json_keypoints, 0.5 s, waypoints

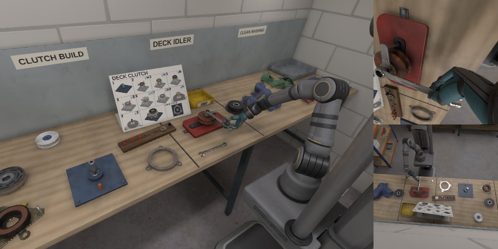R 480 46 96, 49 87 -12, -15 -5 -99, 0, tips 13 33 104, 18 44 106, 4 45 106. Base. Camera -125 702 735, 65 -45 -61, -54 -84 5
{"arm": {"points": [421.3, -58.0, 110.6, 481.1, 46.4, 105.9, 478.0, 45.4, 86.2], "thumb": [12.5, 32.5, 104.1], "index": [18.4, 44.0, 105.7], "middle": [3.7, 45.3, 105.7]}, "base": [0.0, 0.0, 0.000]}

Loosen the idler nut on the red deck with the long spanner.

{"arm": {"points": [426.4, -57.7, 135.6, 483.9, 47.1, 120.8, 477.3, 46.1, 101.9], "thumb": [14.8, 58.2, 91.2], "index": [15.5, 24.2, 95.6], "middle": [4.1, 37.7, 102.0]}, "base": [0.0, -0.1, 0.000]}
